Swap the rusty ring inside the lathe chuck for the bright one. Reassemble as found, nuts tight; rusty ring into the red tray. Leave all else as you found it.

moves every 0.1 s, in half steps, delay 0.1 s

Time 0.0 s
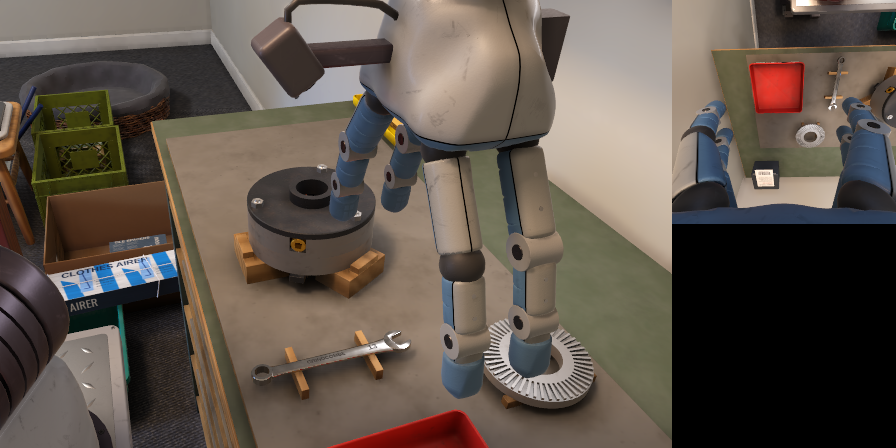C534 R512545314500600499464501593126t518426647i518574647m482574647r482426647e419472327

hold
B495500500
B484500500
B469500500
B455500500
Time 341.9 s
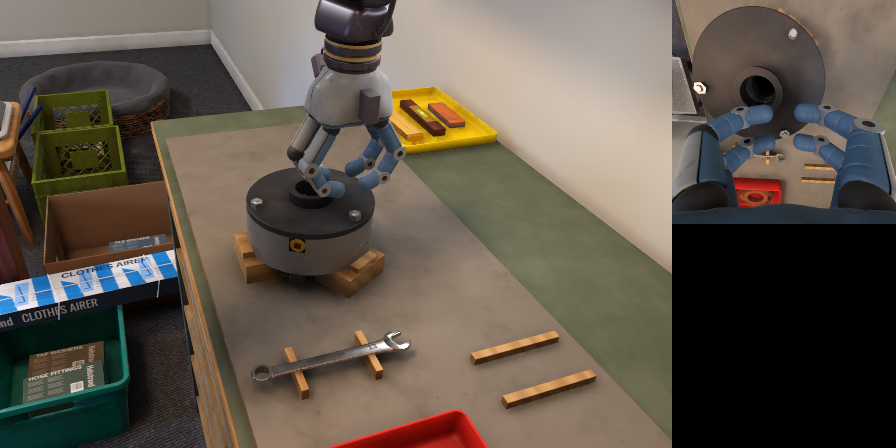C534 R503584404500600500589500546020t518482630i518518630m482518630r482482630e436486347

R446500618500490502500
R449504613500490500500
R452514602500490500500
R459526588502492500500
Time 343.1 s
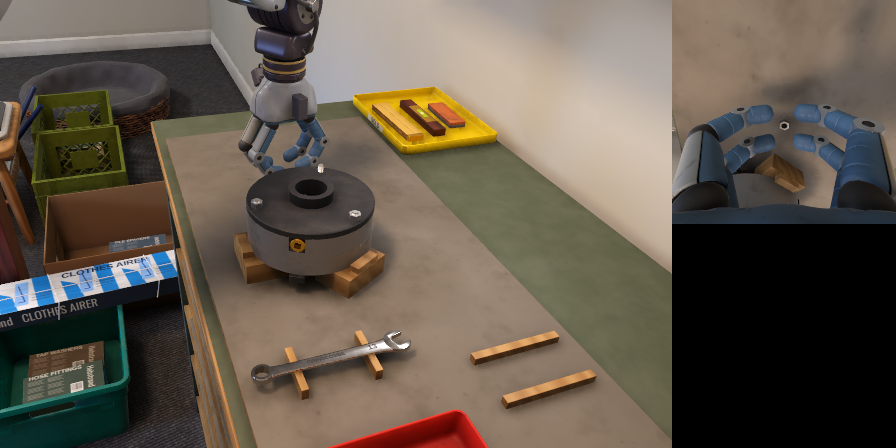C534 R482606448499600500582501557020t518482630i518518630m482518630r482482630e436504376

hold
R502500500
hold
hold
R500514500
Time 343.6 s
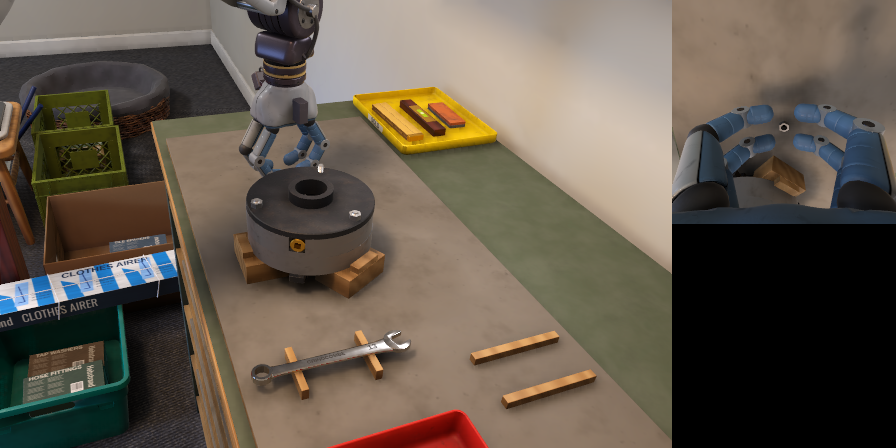C534 R482606448500600500582500557020t518482630i518518630m482518630r482482630e436504376

R500526500
R500528498
R500524498t500501500i500498500m500499500r500501500
R500516500t500505500i500495500m500496500r500505500
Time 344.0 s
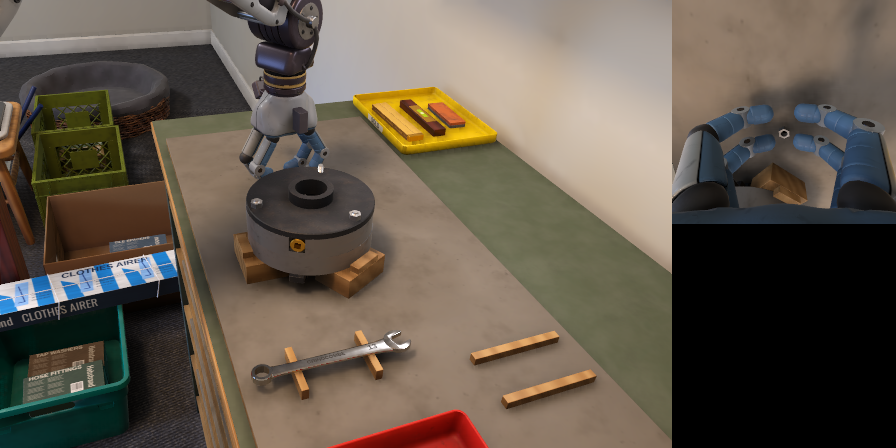C534 R482610448499600500582501557020t518482630i518518630m482518630r482482630e437506377

R500504500500502500500
Ri500495500m500496500r500505500
R500500500t500503500i500495500m500496500r500505500
Rt500503500i500495500m500496500r500505500
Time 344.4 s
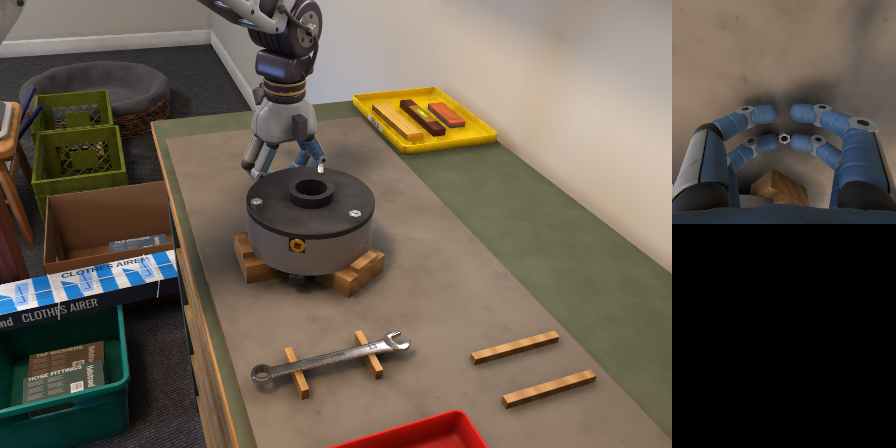C534 R482612448500600500582500557011t518487630i518514630m482514630r482487630e437506378

Rt500503500i500495500m500496500r500505500
R500500500500498500500t500503500i500495500m500501500r500499500
Rt500504500i500495500r500499500
Rt500504500i500496500
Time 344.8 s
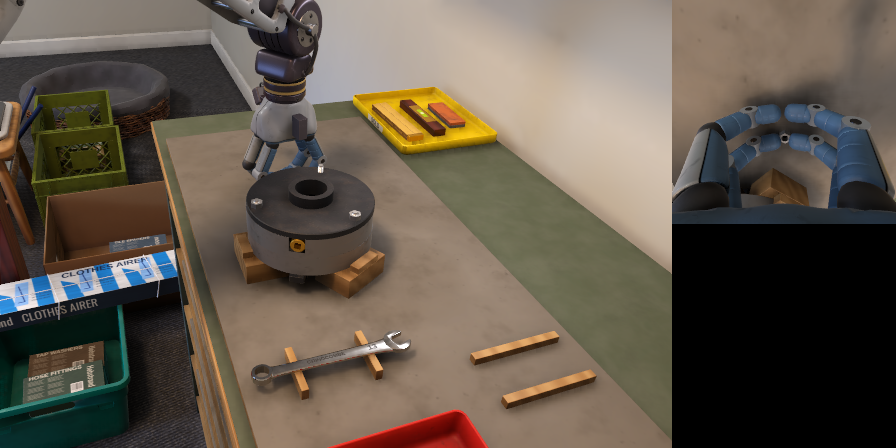C534 R482612448500600500582500557002t518490630i518508631m482513631r482489631e437506378

Rt500504500
Rt500500499i500498499m500498499r500502499
Rt500501498i500496497m500496498r500505498
Ri500495497
Ri500496498m500496499
R500498500
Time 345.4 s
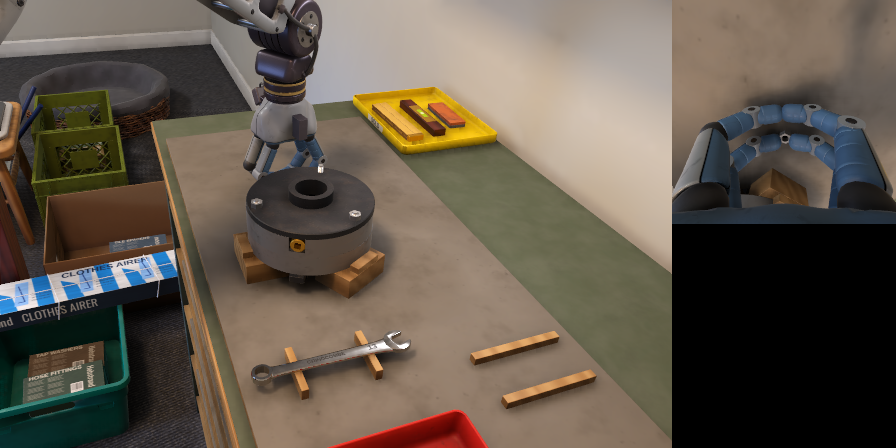C534 R482612448500600500582500557000t518492630i518505630m482513630r482489630e437506378

R500488500
R500474500
R503448495500498498500
R505428488500496498500
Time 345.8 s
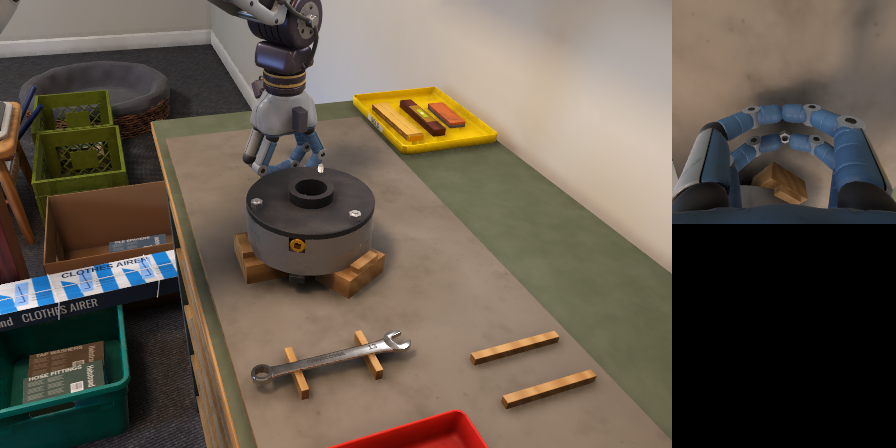C534 R482608448500600500582500558000t518492630i518505630m482513631r482489631e436505377

R509422477500496500500
R515430468500494502500
R522438454500492500500
R527448442500490500500i500497498
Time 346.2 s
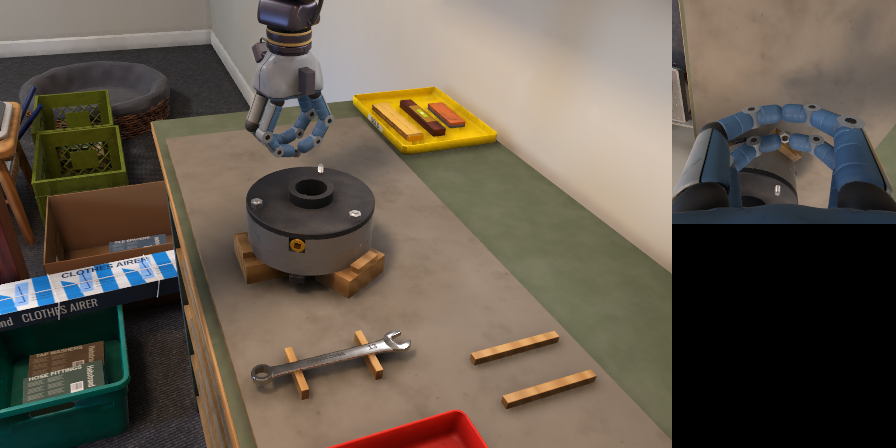C534 R485592442500600500579500561000t518492630i518505630m482513631r482489631e434499370

R530462435500488500500t500501499
R532474435500488500500
R525484449500490500500
R515492468498494500500
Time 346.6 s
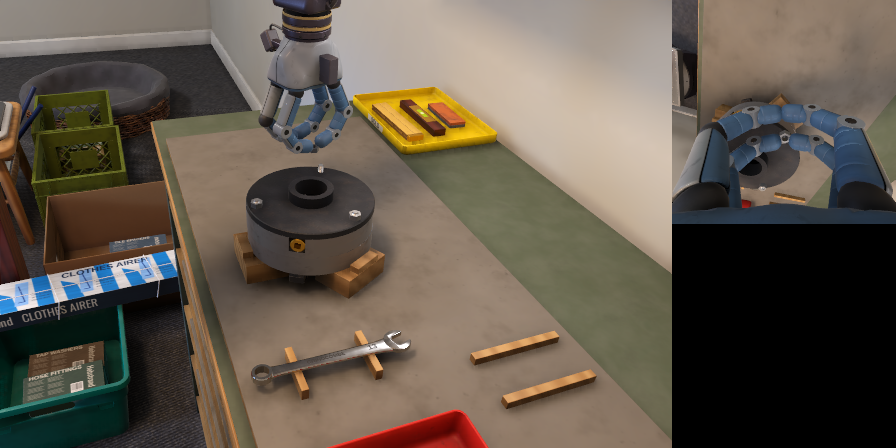C534 R491584428500600501574499567000t518492630i518505630m482513631r482489631e434492360

R507498486498496500500
R503500495
hold
Ri500498498
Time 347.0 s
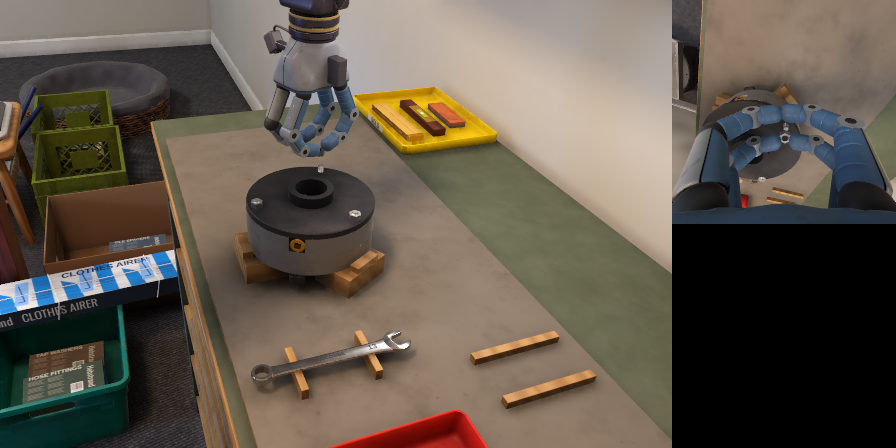C534 R493584425500600500572500569000t518492630i518505630m482513631r482489631e434491358

hold
Ri500498499
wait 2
R502512500
R504524499
R502524500
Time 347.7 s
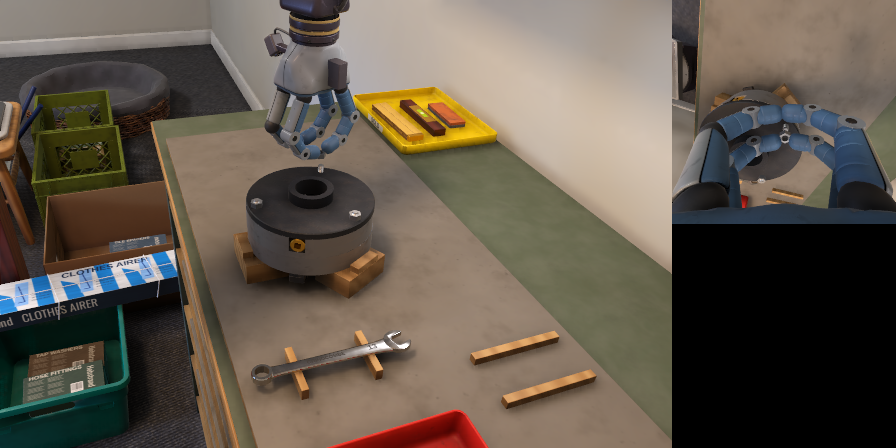C534 R493585425500600500572500569000t518492630i518505630m482513631r482489631e435491358

R500516500
R500510500
hold
hold
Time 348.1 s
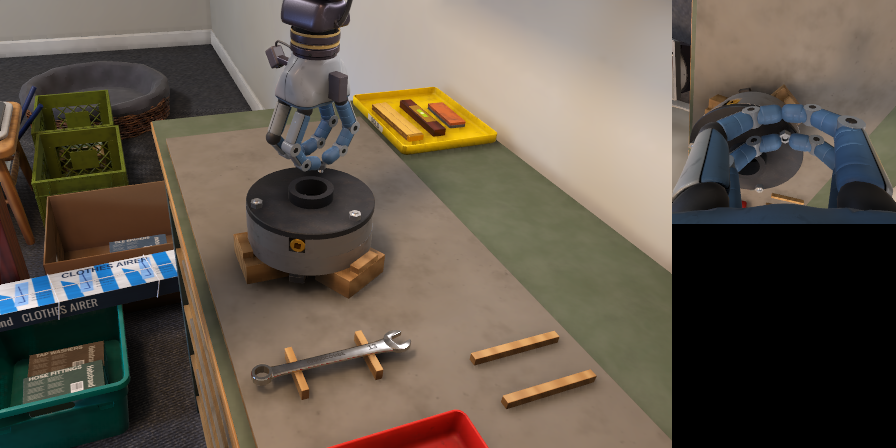C534 R493588425500600500572500569000t518492630i518505630m482513631r482489631e436492359

R505500505500544500500
R512502507500588500500
R516502506500602500500
R515502503500602500500
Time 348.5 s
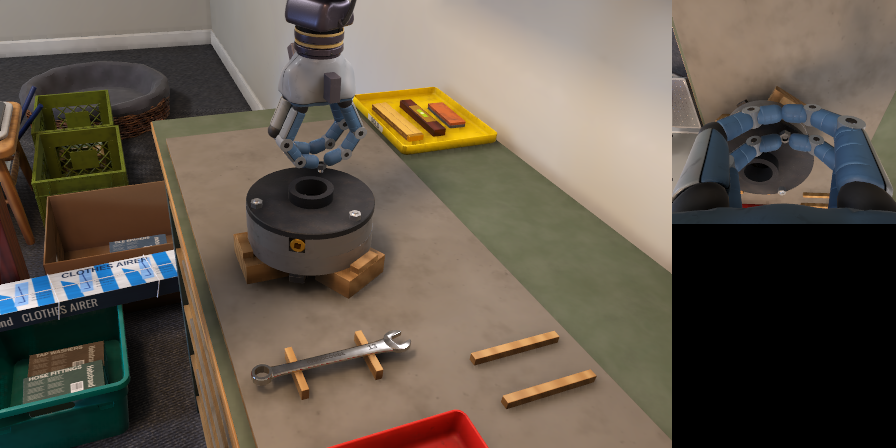C534 R495589426500600500594500534000t518492630i518505630m482513631r482489631e436493360

R514500499500604500500
R516502496500604500500
R513502493500604500500
R512502491500604500500
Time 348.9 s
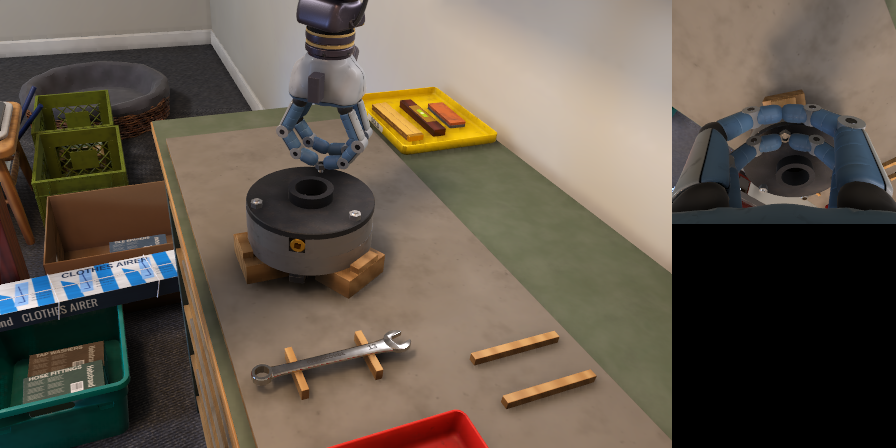C534 R498589426500600500591500458000t518492630i518505630m482513631r482489631e438494361

R510500489498604500500
R508500490498596500500
R504500493500558500500t500499500i500501500m500498499r500502499
R502500500500512500500t500495500i500507500m500500499r500498499
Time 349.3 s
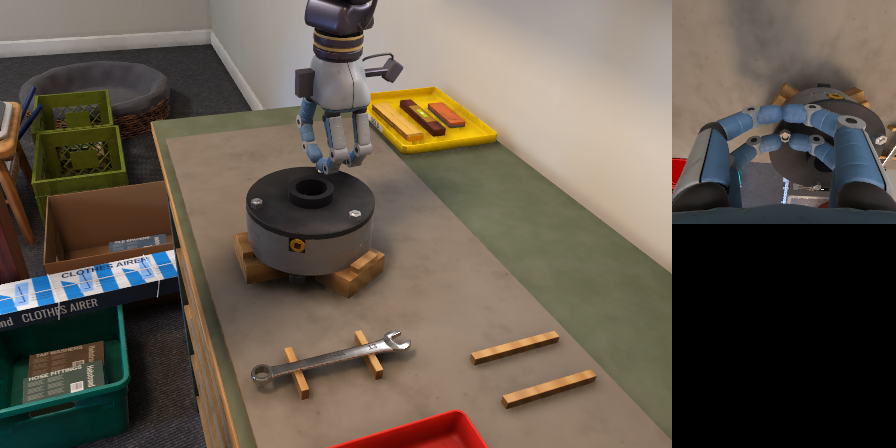C534 R500589424500600500540500409000t518492630i518505630m482513631r482489631e439494360

R498500507500458498500t500493501i500510501m500502500r500496500
R493500512501412498500t500494501m500503500
R488500511502392500500i500506500
R486500510500390500500t500499500i500502500
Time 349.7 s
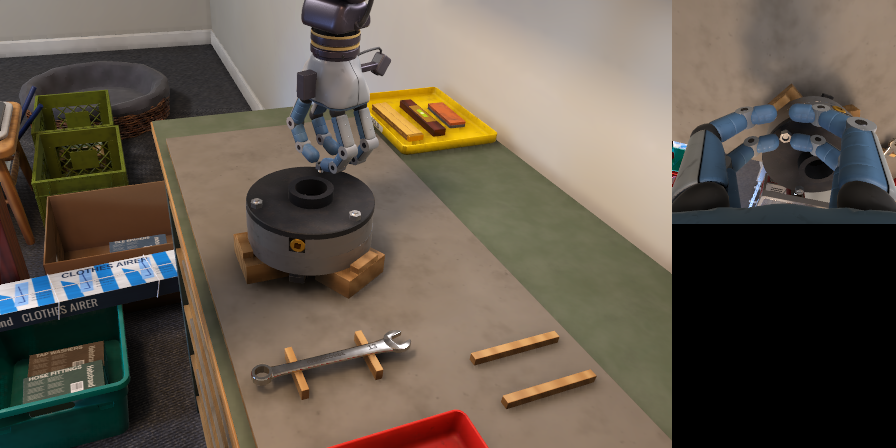C534 R499589425501600500574500432013t518485631i518514631m482515631r482486631e439494360

R485500508500390500500r500499500
R484500504500390500500
R483500498500390500500
R483500496500388500500t500502500i500498500m500498500r500502500
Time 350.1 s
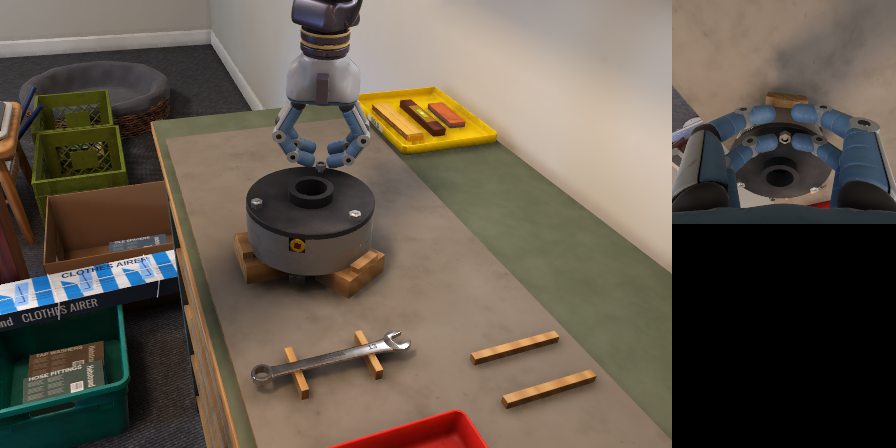C534 R496589427500600500600500509015t518485631i518515631m482516631r482485631e437494361

R486500493500388500500t500505500i500495500m500495500r500505500
R487500491500398500500t500505500i500495500m500495500
R492500494500436500500t500504500i500495500m500495500r500505500
R498500499500476502500t500503500i500495500m500500499r500501500
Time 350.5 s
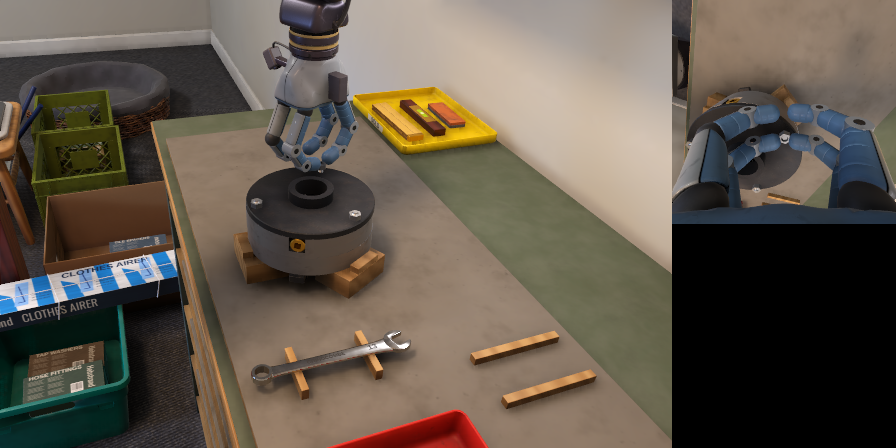C534 R493589425501600500565499576006t518489631i518511631m482512631r482488631e435492359

Rt500503500i500495500
R500502500500500500500t500504500i500495500m500501499r500500499
Rt500504500
R500500502500508500500t500500499i500498499m500499500r500502499
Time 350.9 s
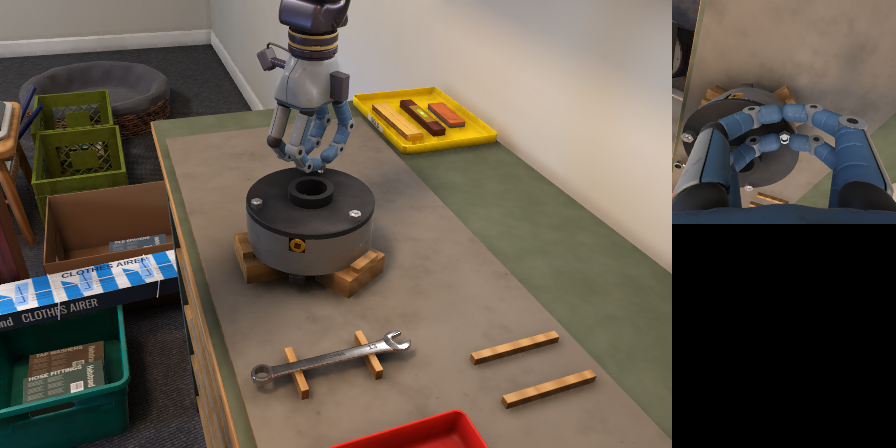C534 R493589425500600500561500579000t518493631i518506631m482513630r482488631e435492359

R505500505500548500500t500500498i500497497m500497499r500504498
R512500507500590500500
R516502506500608500500t500502499i500496498m500496499r500505499
R515502505500610500500r500505498
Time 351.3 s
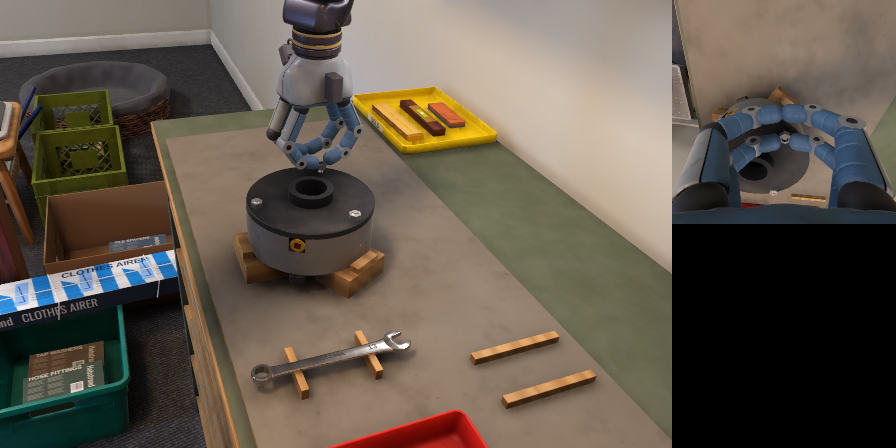C534 R494589426500600500590500544000t518492630i518505630m482513631r482488631e436492360

R517500502500610500500
R518500498500612500500r500504498
R517502494500612500500
R514502490500610500500m500496498
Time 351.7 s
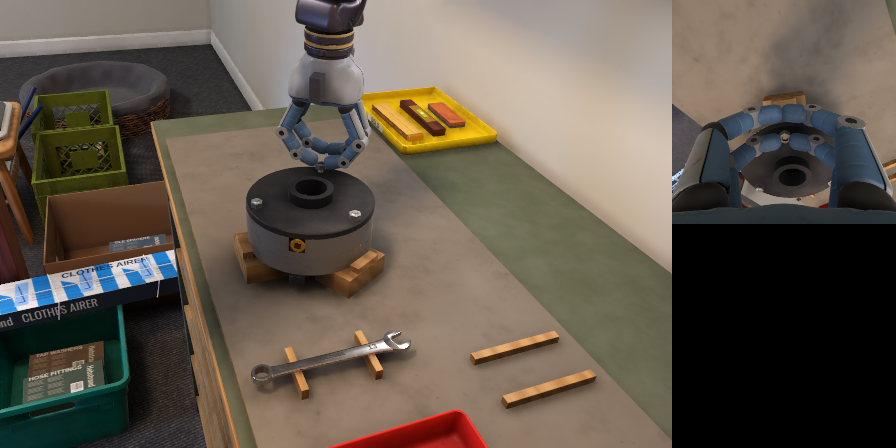C534 R498589426500600500593500462000t518492630i518505630m482513631r482489631e438494361

R512502489500610500500
R509502487500602500500
R504502491500564500500t500499500i500500499m500498499r500502499
R500500498500514500500t500495500i500506500m500501499r500499499
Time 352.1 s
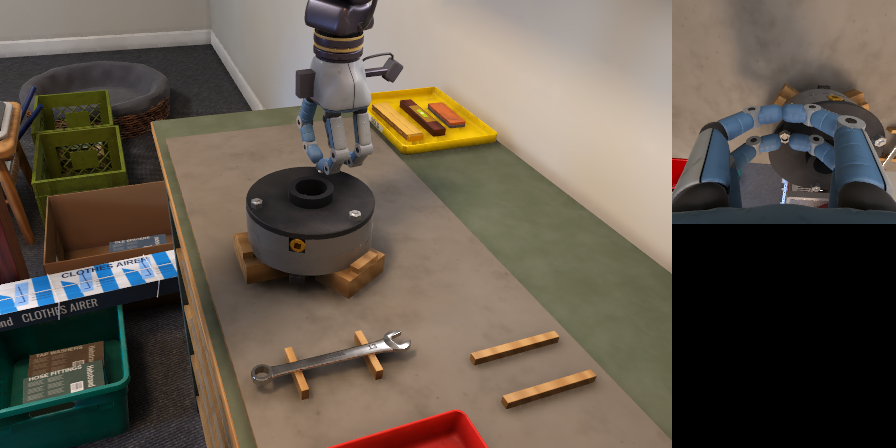C534 R501589424500600500541500409000t518492630i518505631m482512631r482489631e439494360

R495500505500456500500t500493501i500510500m500503500r500496500
R492500510500412500500t500494500
R489500513500394500500
R486500512500390500500
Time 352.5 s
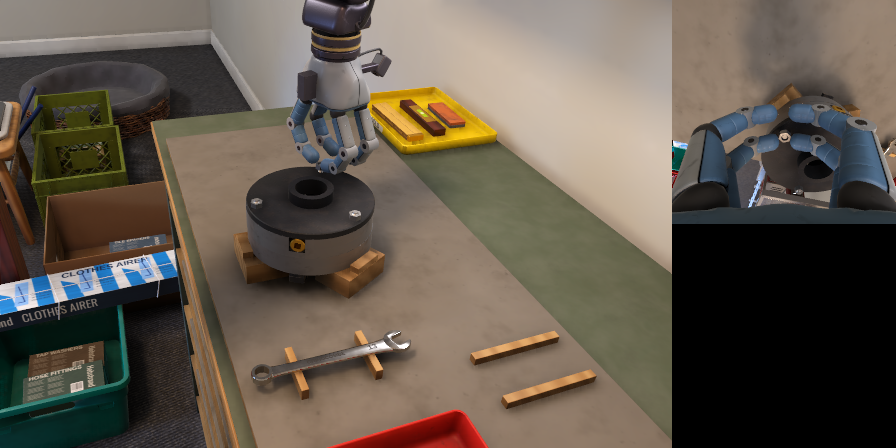C534 R499589425500600500573500432012t518486631i518514630m482515631r482486631e439494360

R485500506500390500500
R484500502502390500500
R484500500502390500500
R483500498500388500500t500502500i500498500m500498500r500502500
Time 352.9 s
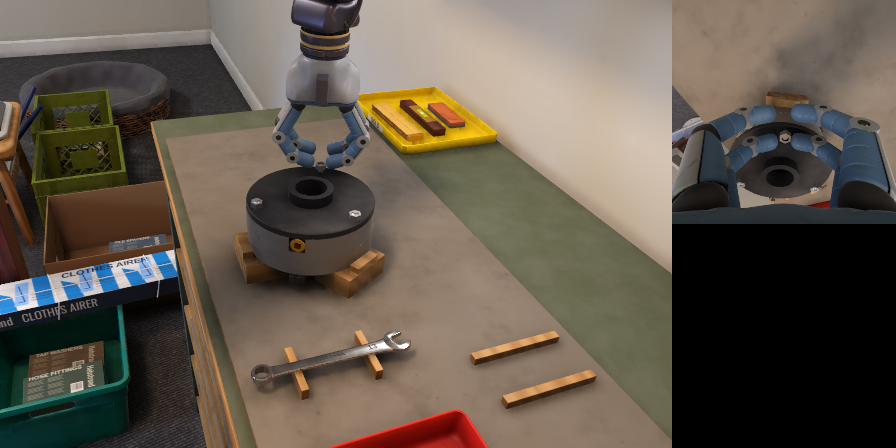C534 R496589426500600500600500509014t518485631i518515631m482515631r482485631e437494360

R486500493500388500500t500506500i500495500m500495500r500505500
R487500491500398500500r500505500
R492500494500436500500i500495500m500495500r500505500
R498500499500476500500t500503500i500495500m500501500r500501500
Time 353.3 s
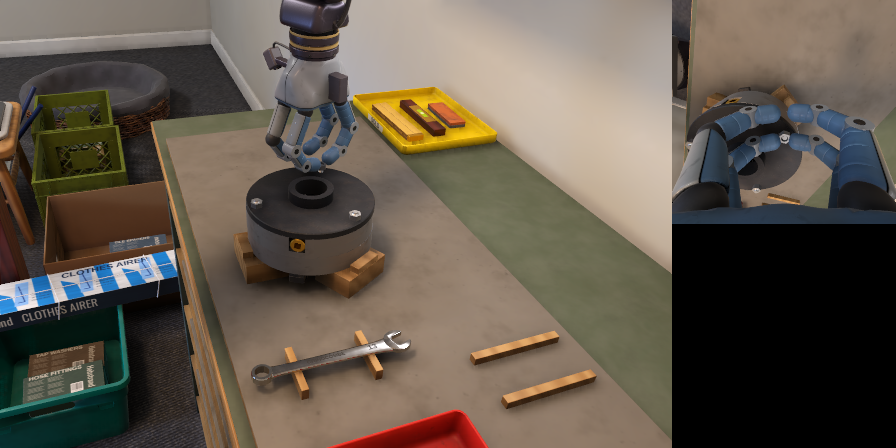C534 R493589425501600500565499576005t518490630i518511631m482512631r482488631e435492359

Rt500503500i500495500r500500499
R500502500t500503500i500495500m500501499
Rt500504500
Rt500500499i500498498m500496498r500503498
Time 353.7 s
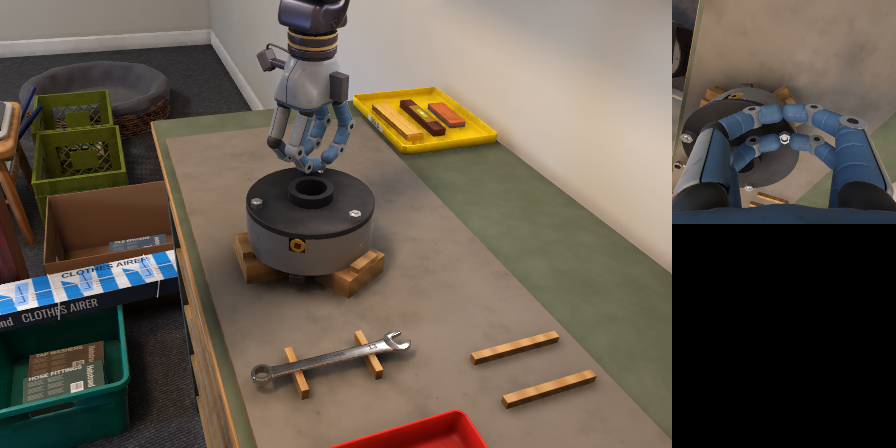C534 R493589425501600500562499579000t518493631i518506632m482513630r482488630e435492359

Rt500500498i500497497r500504498
hold
R500500500500506500500
R505500505500546502500i500498499
R510500508500588502500
R514500507498608500500
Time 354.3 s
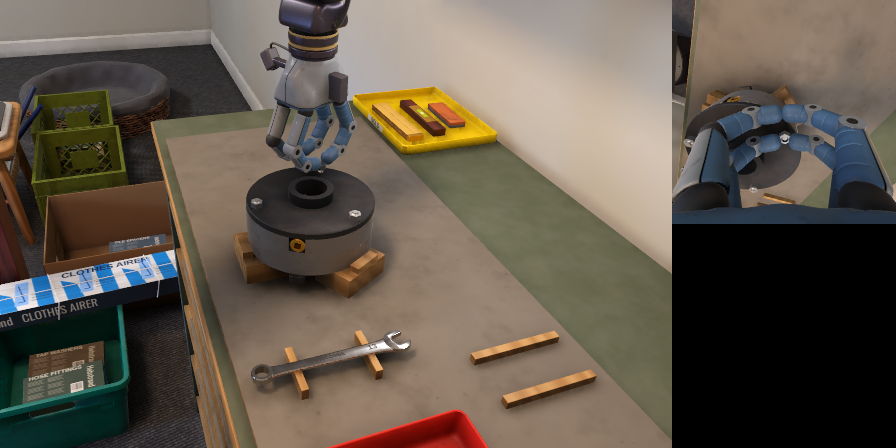C534 R493589425500600500572500569000t518492630i518506630m482512630r482489630e435492359

R515500505498610500500
R516500500500610500500
R518500498500612500500r500503499
R517502494500612500500
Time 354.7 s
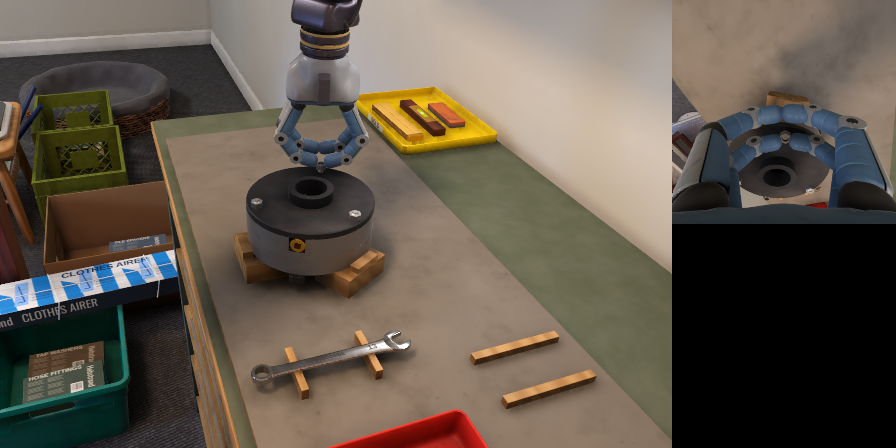C534 R497589427500600500600500494000t518492630i518506630m482513631r482489630e438494361

R514502490500612500500
R512500489498612500500
R509500487498604500500
R506500490500564498500t500499500i500501500m500498499r500502499
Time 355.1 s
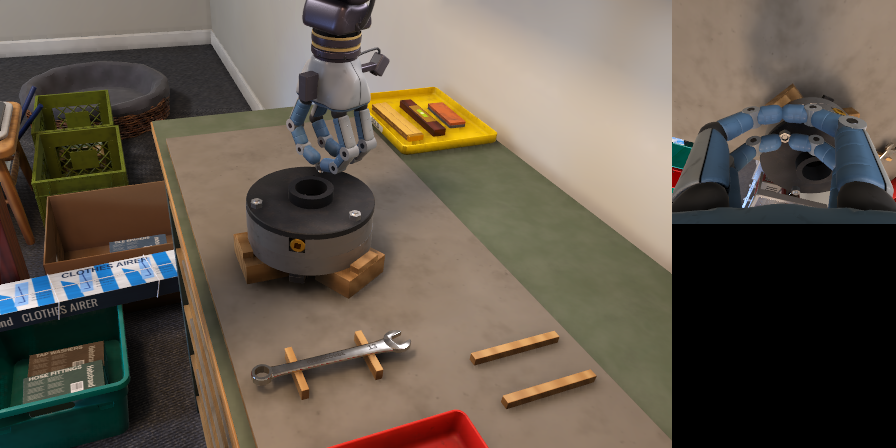C534 R500589425500600500562500421000t518492630i518506630m482513631r482489631e439495360

R501500498500514498500t500495501i500506501m500501500r500498500
R495500505500456500500t500493501i500509501m500503500r500496500
R491500513500412500500i500508501
R489500513500392500500
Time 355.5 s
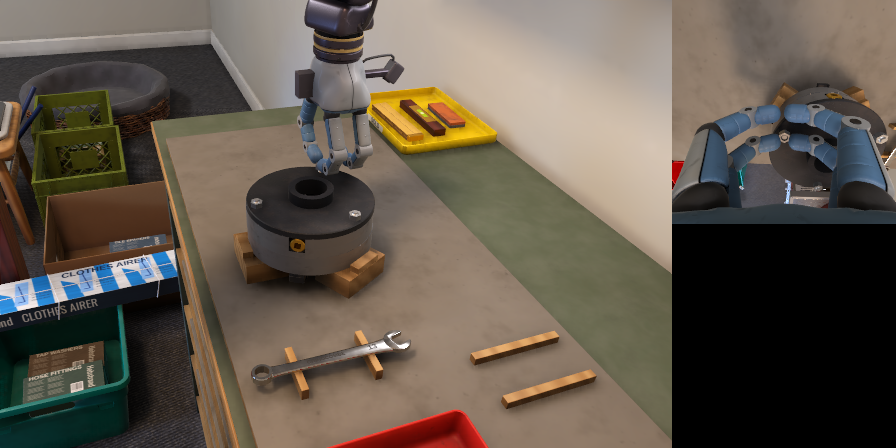C534 R500589424500600500550500414006t518488630i518510630m482513630r482487631e439494360

R486502510500390500500
R485500506502390500500
R484498504502390500500
R484500500500390500500
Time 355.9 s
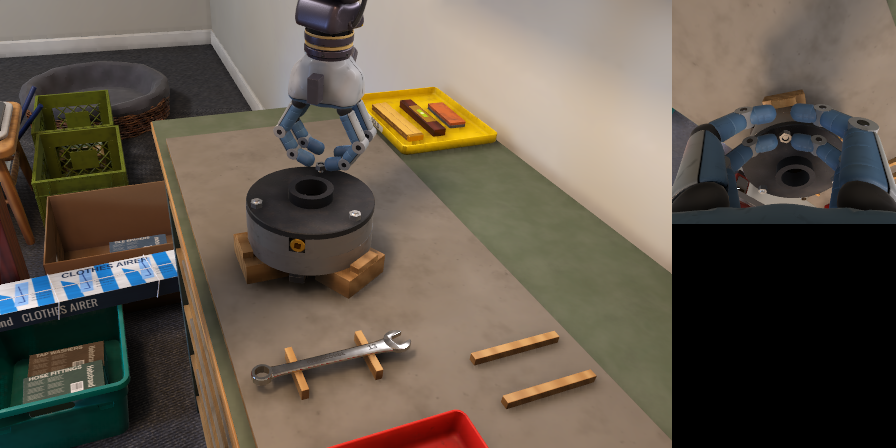C534 R497589426500600500597500478014t518485631i518515631m482515631r482485631e438494361

R483500496500388500500t500503500i500498500m500498500r500502500
R486500493500388500500t500506500i500494500m500495500r500505500
R487500491500398500500r500505500
R492500494500436502500t500504500i500494500m500499500r500505500
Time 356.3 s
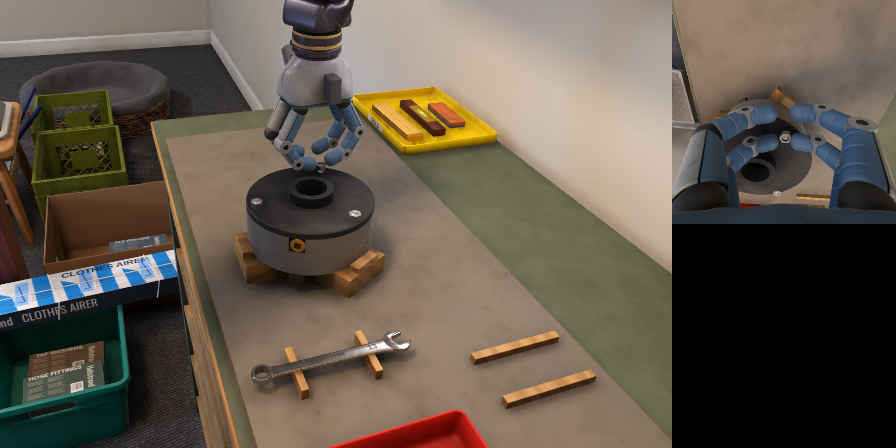C534 R494589426501600500582499558010t518488631i518513631m482514631r482486631e436492359

R497500497500476502500t500503500i500494500m500501500r500505500
Rt500503500i500495500r500501500
Rt500504500
R500502502500500500500t500500499i500498498m500498499r500502498
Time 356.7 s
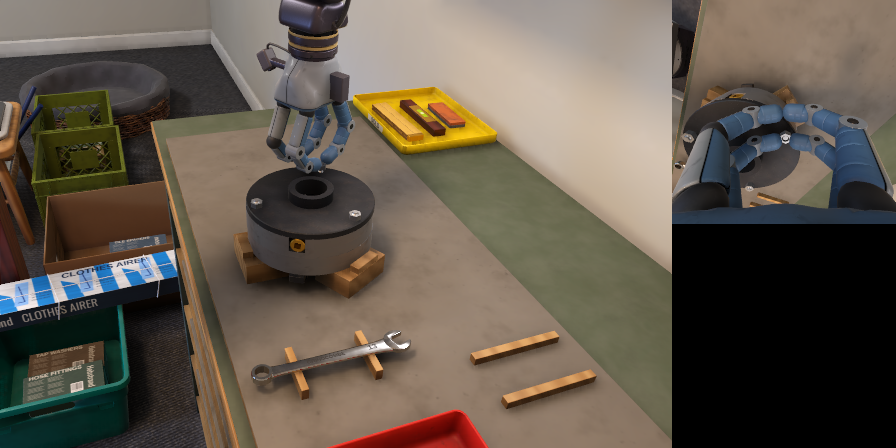C534 R493589425500600500561500579000t518492631i518506631m482513631r482490631e435491359

R500502502500506500500t500500498i500496497m500496498r500505498
R505500505500546500500r500505498
R513500509500590500500
R516502508498608500500
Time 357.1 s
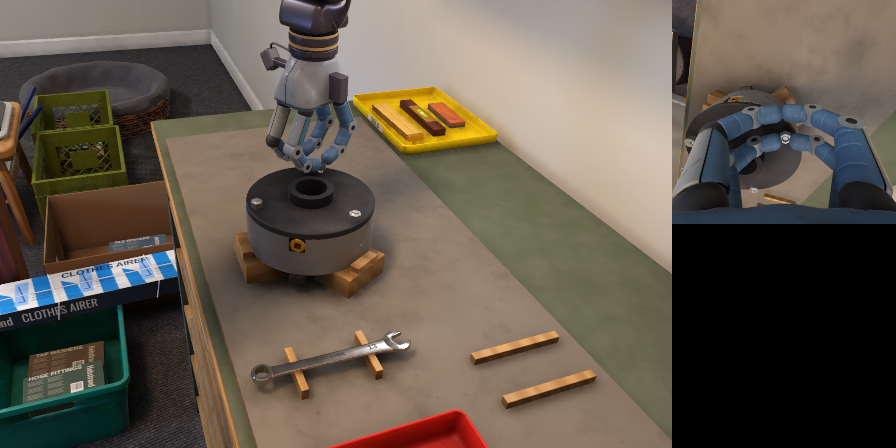C534 R493589425500600500572500569000t518492630i518505630m482513631r482490631e435492359

R517502504498612500500
R516502500500612500500
R518502498500610500500
R517502494500610500500
